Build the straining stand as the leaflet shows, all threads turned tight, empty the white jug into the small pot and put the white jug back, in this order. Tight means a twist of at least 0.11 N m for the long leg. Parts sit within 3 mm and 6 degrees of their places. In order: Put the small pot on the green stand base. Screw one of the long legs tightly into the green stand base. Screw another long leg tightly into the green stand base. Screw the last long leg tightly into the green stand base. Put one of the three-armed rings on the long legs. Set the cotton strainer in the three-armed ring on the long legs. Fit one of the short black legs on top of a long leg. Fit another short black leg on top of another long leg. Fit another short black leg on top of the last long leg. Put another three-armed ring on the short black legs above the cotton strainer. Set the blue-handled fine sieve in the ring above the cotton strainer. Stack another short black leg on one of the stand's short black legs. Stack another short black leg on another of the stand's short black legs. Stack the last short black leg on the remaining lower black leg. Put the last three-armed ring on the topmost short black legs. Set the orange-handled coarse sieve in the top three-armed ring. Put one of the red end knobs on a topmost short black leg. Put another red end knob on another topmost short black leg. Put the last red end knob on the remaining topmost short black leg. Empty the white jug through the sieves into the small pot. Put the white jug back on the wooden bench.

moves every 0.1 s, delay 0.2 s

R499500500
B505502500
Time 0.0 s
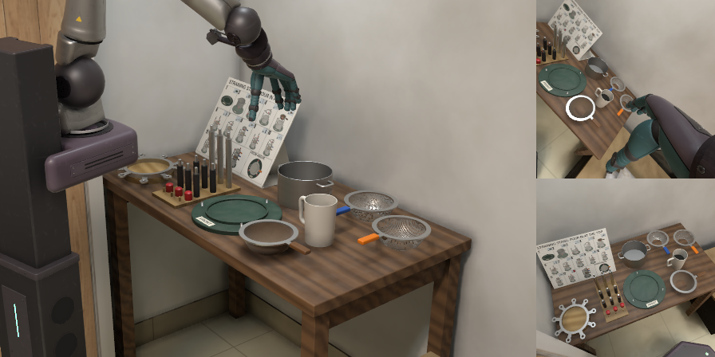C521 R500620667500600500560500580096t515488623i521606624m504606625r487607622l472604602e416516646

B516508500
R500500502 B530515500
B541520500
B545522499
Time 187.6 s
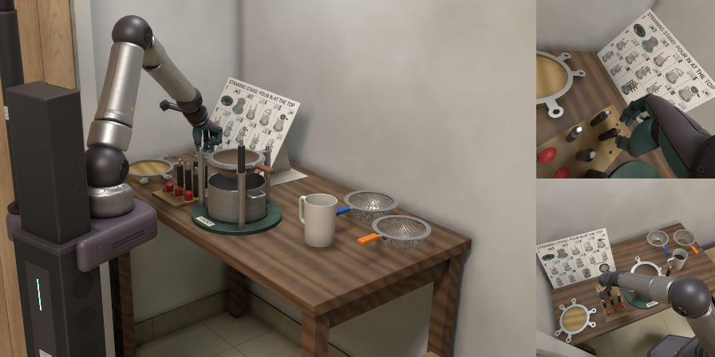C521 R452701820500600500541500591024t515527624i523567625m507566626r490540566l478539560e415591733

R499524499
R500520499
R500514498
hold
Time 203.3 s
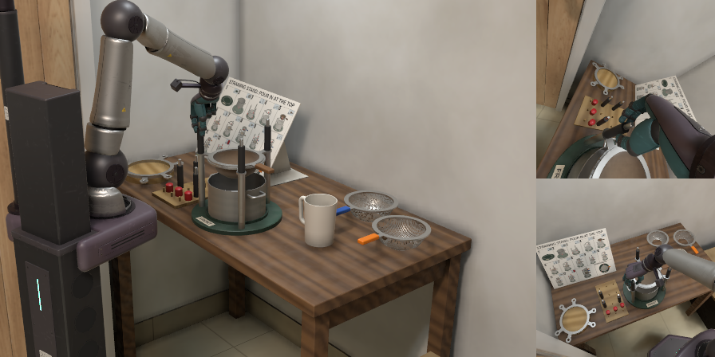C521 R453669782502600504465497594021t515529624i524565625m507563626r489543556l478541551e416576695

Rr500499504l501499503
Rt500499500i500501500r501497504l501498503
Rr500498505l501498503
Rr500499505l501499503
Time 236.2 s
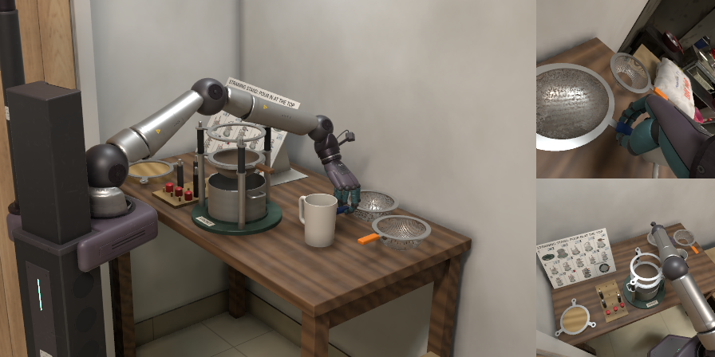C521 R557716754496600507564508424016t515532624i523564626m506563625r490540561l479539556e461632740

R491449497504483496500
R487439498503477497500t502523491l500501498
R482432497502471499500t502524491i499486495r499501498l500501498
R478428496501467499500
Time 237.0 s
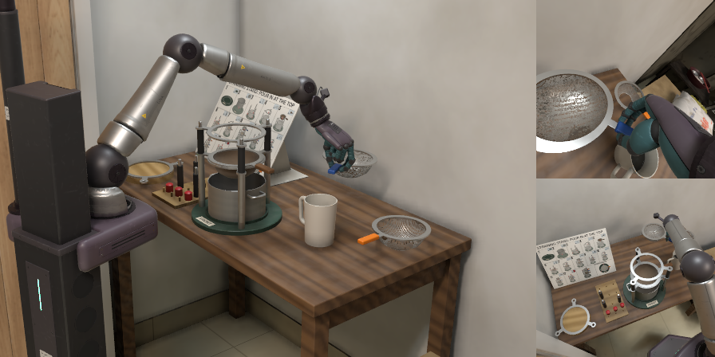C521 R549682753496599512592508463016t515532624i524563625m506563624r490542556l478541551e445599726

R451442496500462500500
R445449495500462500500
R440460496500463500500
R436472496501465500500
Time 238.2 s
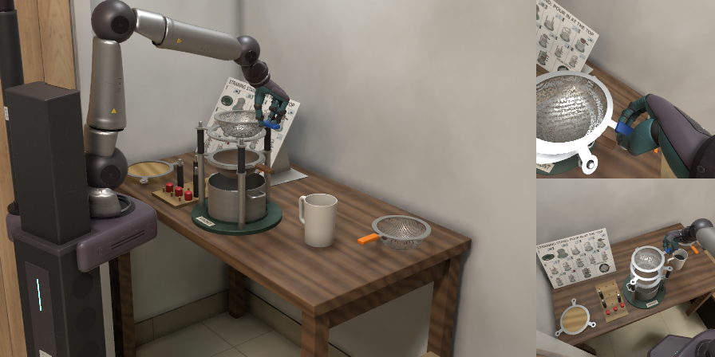C521 R499653750488599503579508561016t515532624i524563625m506563624r490543556l478542551e412575688

hold
hold
hold
hold
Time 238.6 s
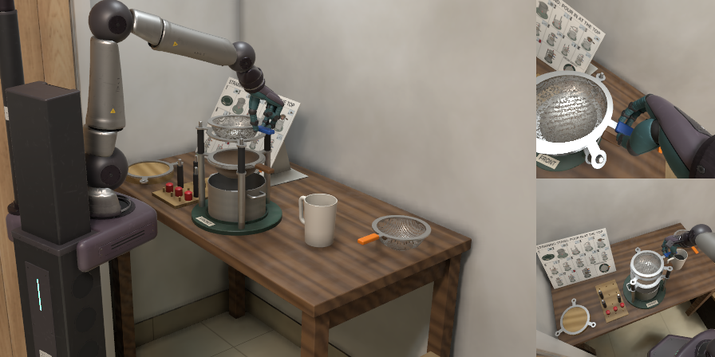C521 R496656750487599503578508562016t515532624i524563625m506563624r490543556l478542551e411575687

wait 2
R500501498501500500500
R500504498503500499500
R501506497504500499500
R500507498505501499500
R500509498
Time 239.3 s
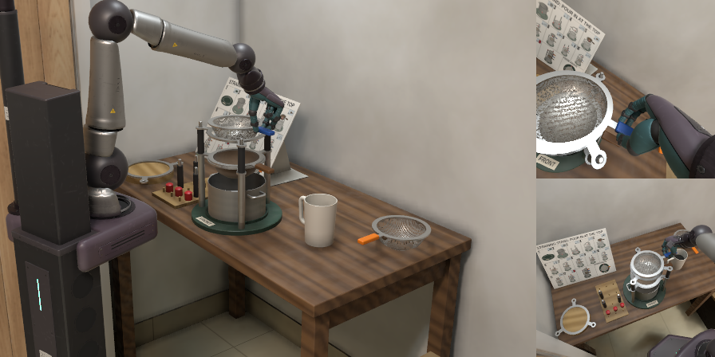C521 R496657750488599505578507562016t515532624i524563625m506563624r490543556l478542551e411575687

R500513498
R500514499501500500500
R500512499
R499508500499500499500
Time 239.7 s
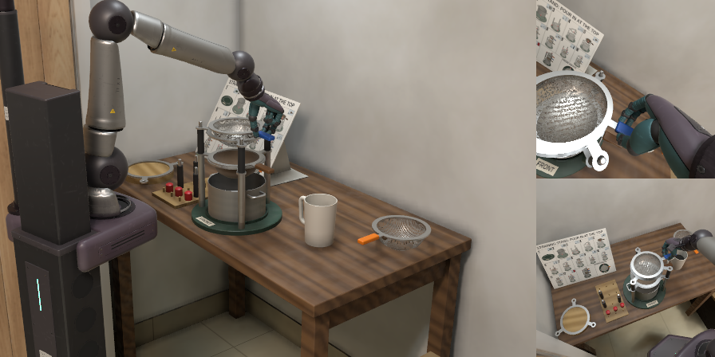C521 R497661750489599508578504562016t515532624i524563625m506563624r490543556l478542551e411575687

R499504500497500497500
R499502500
hold
hold
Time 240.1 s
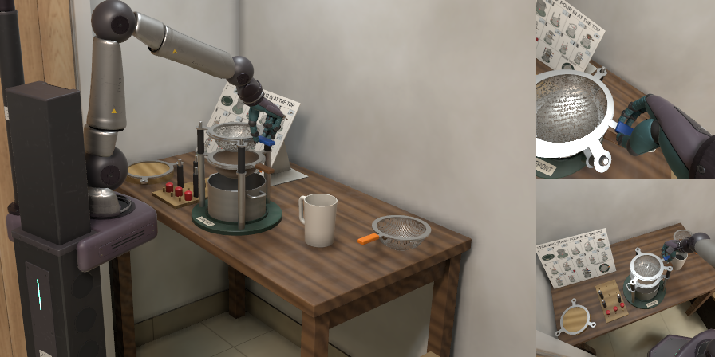C521 R497664750490599506578504562016t515532624i524563625m506563624r490543556l478542551e412575688

Rt503524491i497485495m500490496
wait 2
Rt501513496i499492497m499495498
Rt499500500i501500500m499500500
Rt500498500i500502500m500502500
Rt500496500i500504500m500504500
Rt500493500i500507500m500507500r500499502l500499501
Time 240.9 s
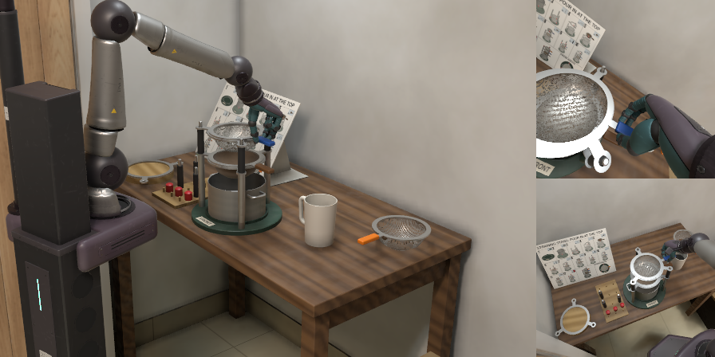C521 R497664750491599505578504562018t515531624i524563625m506564625r490543556l478542551e412575688

Rt500493500r500496504l501497503
Ri500504500r500499505l500498504
Rr500499503l501499506
Ri499500500r500501505
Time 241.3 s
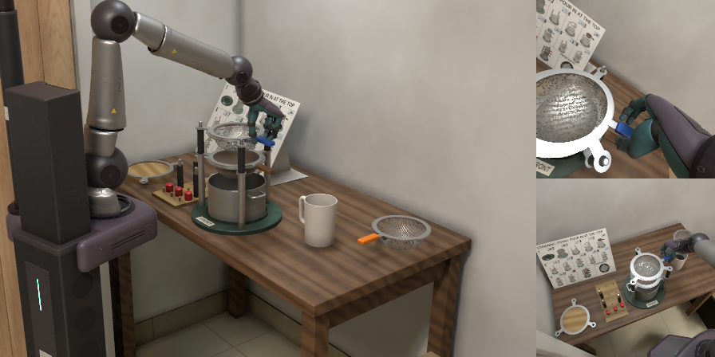C521 R497664750491599505578504562032t515524624i524570626m506571625r490541558l478541552e412575688

Rl501500504
Rl500500502
Rr500500502
hold
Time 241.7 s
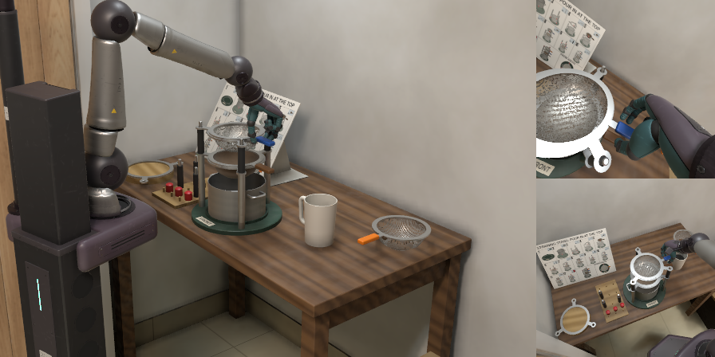C521 R497664750491599505578504562035t515522624i524571626m506572625r490541563l479540558e412575688

Rr500499501
Rr500499501
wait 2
R499495499
R499489502
R496479511499498500500
R492472523499496501500
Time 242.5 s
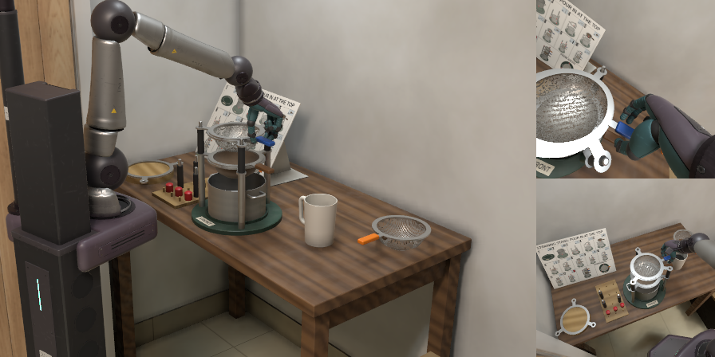C521 R497664750491599505578504562035t515522624i523571626m506572625r490540566l478540559e412575688

R484472540498493501500
R476477554498489501500
R466487564497486500500
R459496567497484499500
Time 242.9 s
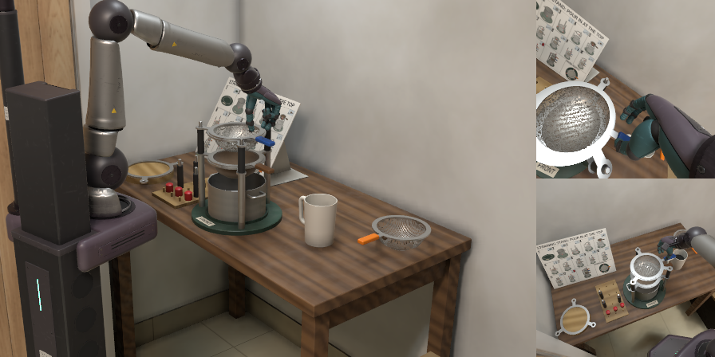C521 R494656757490599504576505565035t514522624i523571626m506572625r490540566l478540559e411575688

R453505566497483499500
R449511563498482499500
R446517559499482498500
R444522555500482498500
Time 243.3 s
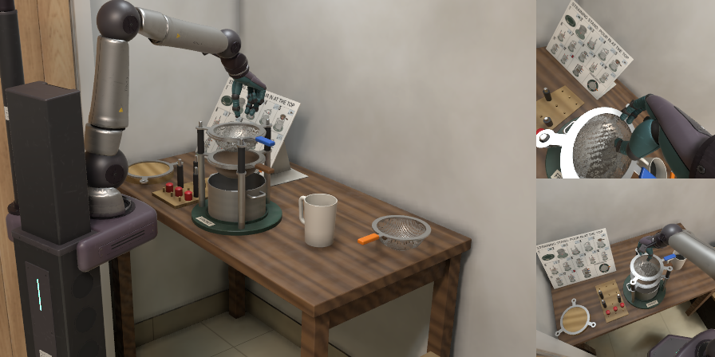C521 R482653779490600498563507577035t515522624i523571626m506572625r490540566l478540559e415576693

R442527551500482498500
R442531547501483497500
R442537543502483497500
R443544538503483497500
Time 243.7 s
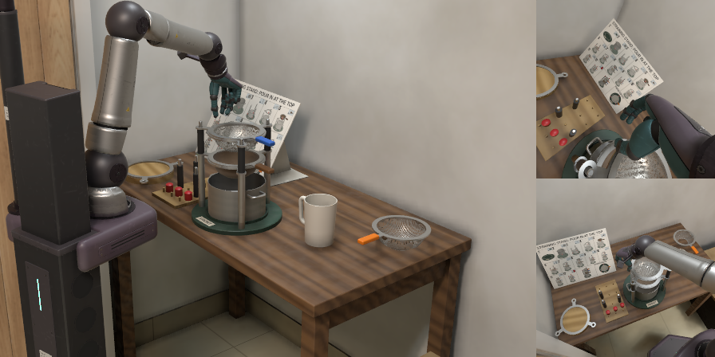C521 R464660798493600495546508589035t515522624i523571626m506572625r490540566l478540559e418578701

R447551533503486497500
R452557527503489498500
R460560521503493498500
R470560514504496499500
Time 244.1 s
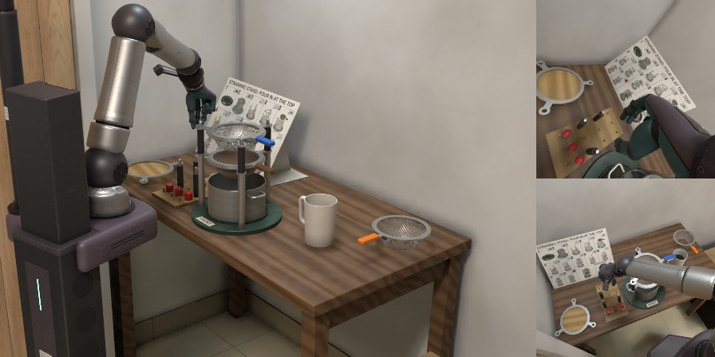C521 R445675813498600496528505596035t515522624i523571626m506572625r490540566l478540559e420581712

R480549508
R489536503
R496520500
hold
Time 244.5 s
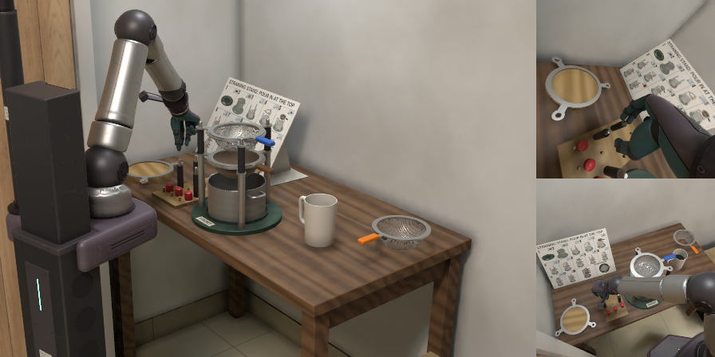C521 R434694819500600499522501598035t515522624i523571626m506572625r490540566l478540559e419587725

R500502499
hold
R500499499
hold
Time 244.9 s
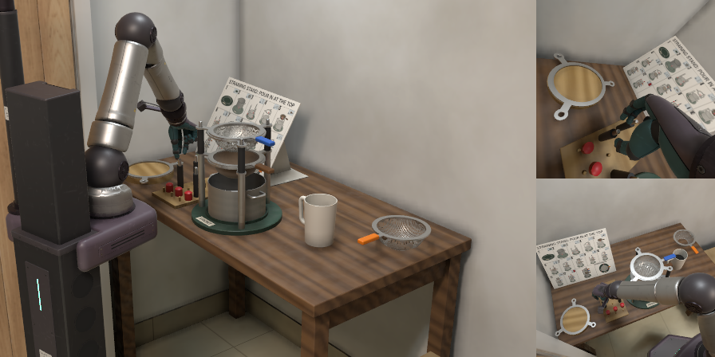C521 R433700820500600500522500598035t515522624i523571626m506572625r490540566l478540559e418588728

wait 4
R500502498t500504501i500495500m500496501
R501506498
R501513498501500500500t500505500m500496500
R501518498t501507498i500496499m500497498
R500523498t500502500i501500500m500499500
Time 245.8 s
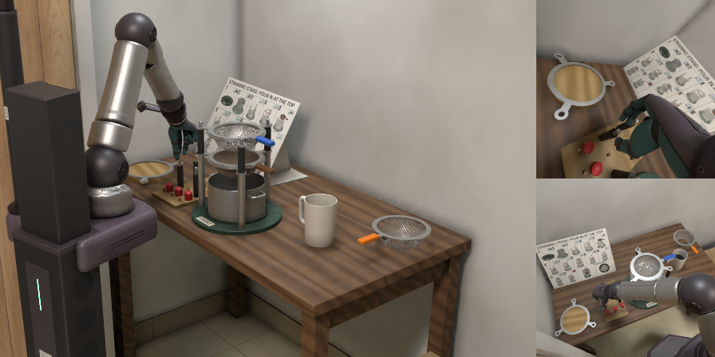C521 R433700820500600500522500598029t515524625i523567626m506569626r490540566l478540559e418589728

R500524498i500501500
R500520498
R501513499t500499500
R501507499
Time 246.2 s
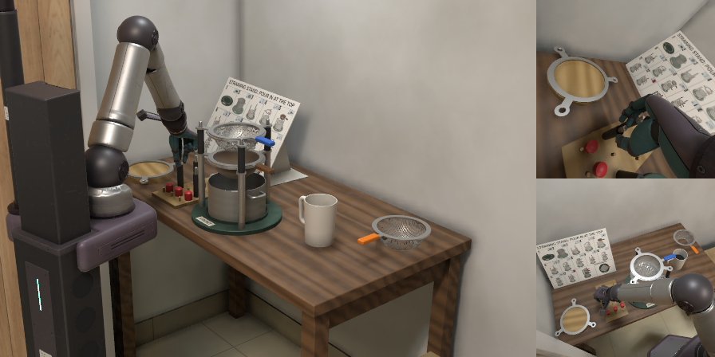C521 R433708819500600500522500598023t515528624i524566625m506567625r490540566l478540559e419591732

hold
hold
hold
hold
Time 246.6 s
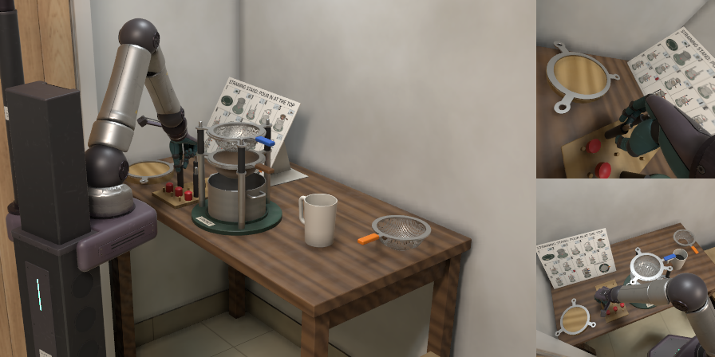C521 R433711819500600501522499598024t515527624i523566625m506567626r490540566l478540559e419593734

Rt500506500i500495500m500494500
hold
Rt500505500i500495500m500494500
Rt500503499i500498500m500498499
Rt501507498i500497499m500497498r500500498l501500499
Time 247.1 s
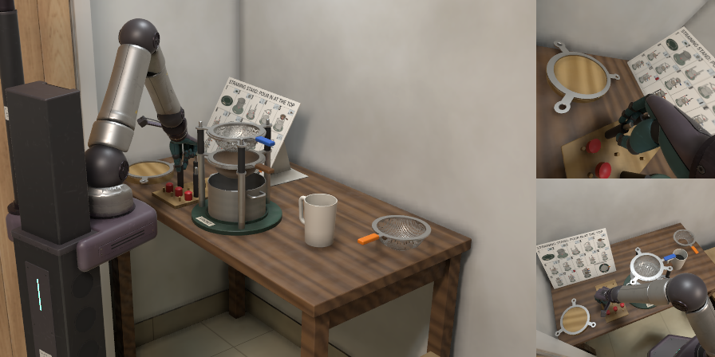C521 R433712819500600501522499598016t515532625i524562625m506562626r490540566l478540559e419593735

Rt501509497m500497498r500500497l501500497
R500497499i499496499m500496499r500500497
R500494499m500496499r500500497l501500498
R500486499r500500497l500500498
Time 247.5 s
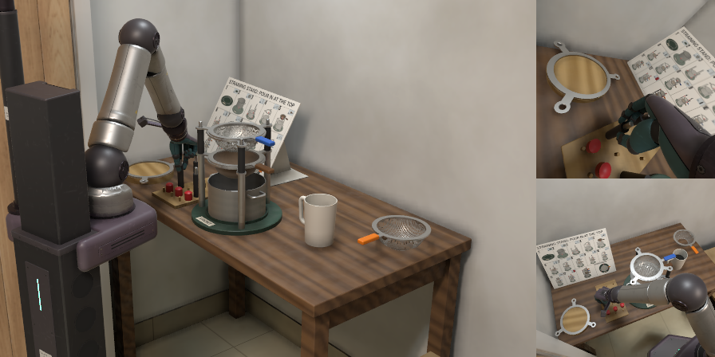C521 R433712819500600501522500598013t515533624i524562625m506561625r490540564l479540557e419593735

R500475498r500500497l500500498
R501460498
R503445496501500499500r500501497l500501498
R506434495
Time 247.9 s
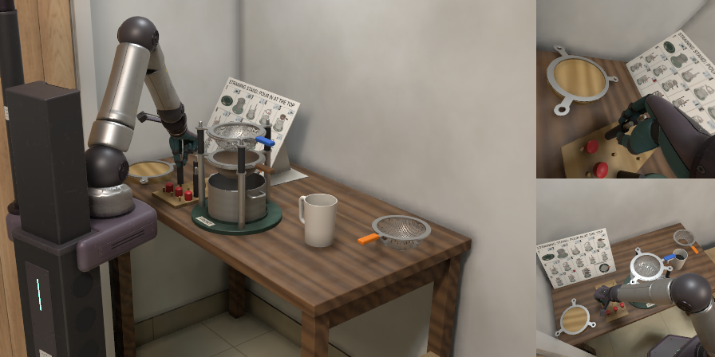C521 R433706819500600501522499598013t515533624i523562626m506561625r490540560l479540554e419591732

R509427492
R513425488501500500500r500501498l500501498
R517425483
R522429477501499500500
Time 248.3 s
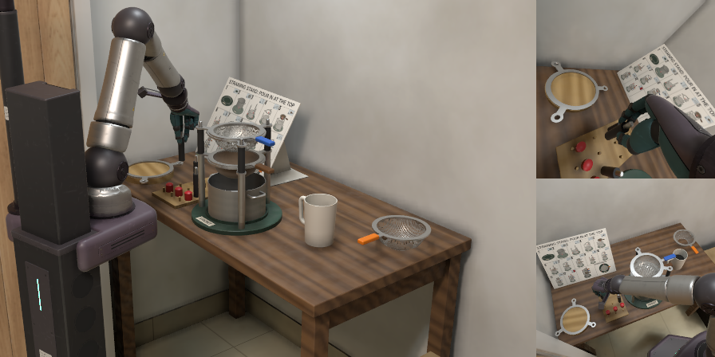C521 R435685818501600502522498598013t515533624i523562626m506561625r490541558l479541553e418584720

R527433472t500507498i500495498r499501499
R532439466501495500500
R536445460500490500500
R539452453500482500500
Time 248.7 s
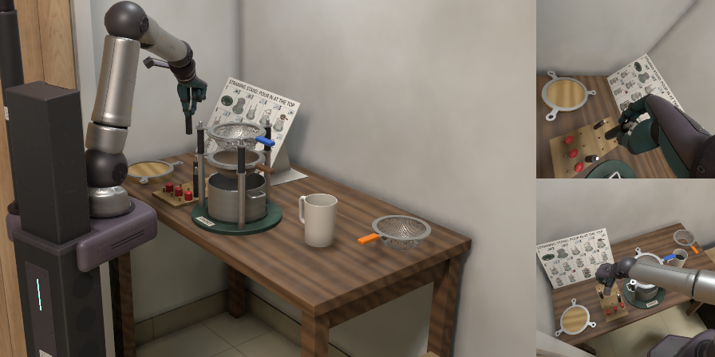C521 R443661810501600503521497598013t515533624i524561625m506561625r490542556l478542551e417578704

R541459448500473500500
R542466443500467501500
R542472440500463501500
R542478437500462501500
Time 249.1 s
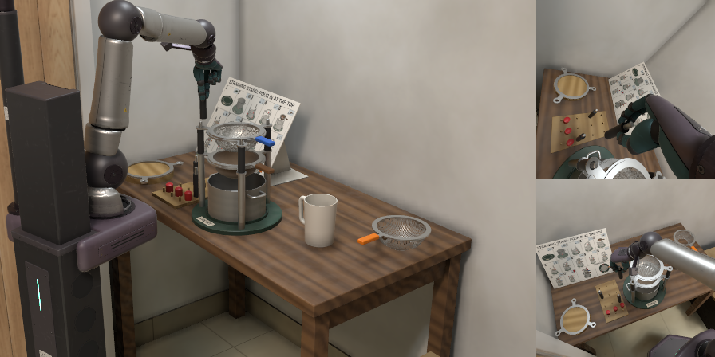C521 R456645795501600503499497600013t515533624i524561625m506560625r490542556l478542551e415576692

R541484434500462500500
R539490432499463500500
R537495430498464500500e533508493
R534502431498469500500e530508492
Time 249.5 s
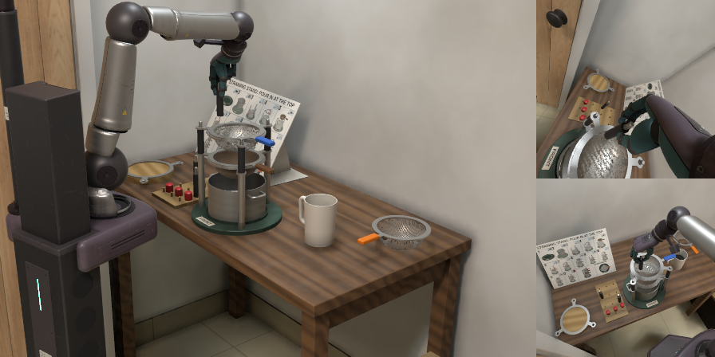C521 R469638774500600503457497590013t515533624i524561625m506560625r490542556l478542551e420576689

R531508434498476500500
R524511445498485500500
R516512460498492500500
R509510475
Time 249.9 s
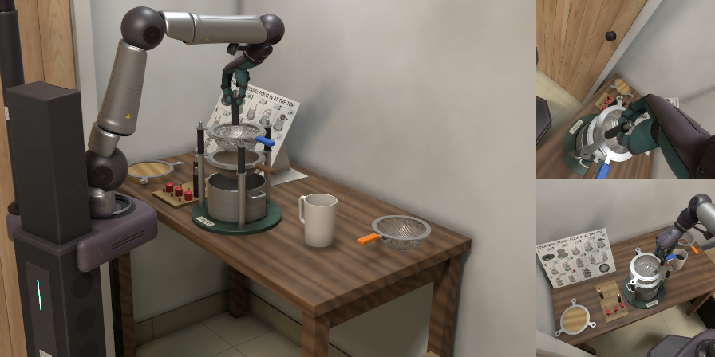C521 R480638752500600502430499571013t515533624i524561625m506560625r490542556l478542551e429578686

R504507487
hold
hold
hold
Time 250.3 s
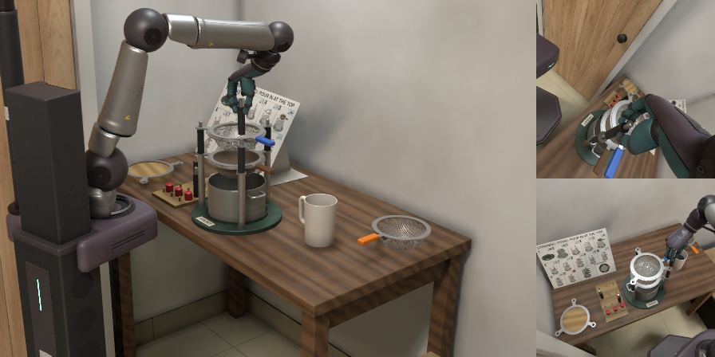C521 R483641743500600501426499568013t515533624i524561625m506560625r490542556l478542551e431579684

hold
R499501499501500501500
R500502499502500502500
R500503498503500502500
R500503498503500502500
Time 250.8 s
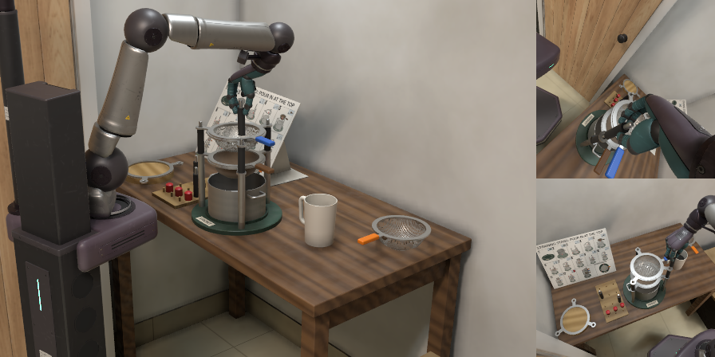C521 R483642743499600501426499568013t515533624i524561625m506560625r490542556l478542551e431579684

R499504498
R499505499
R499507499
R499510499
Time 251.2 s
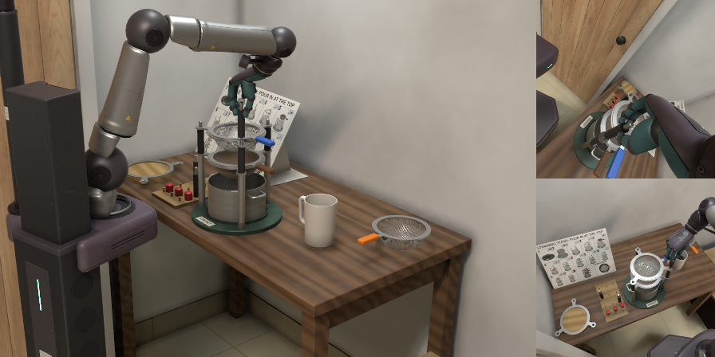C521 R484643743497600504426495568013t515533624i524561625m506560625r490542556l478542551e432579684

R499511499
R499511500t502507498m500496498r500501500
R499508500
R499505499
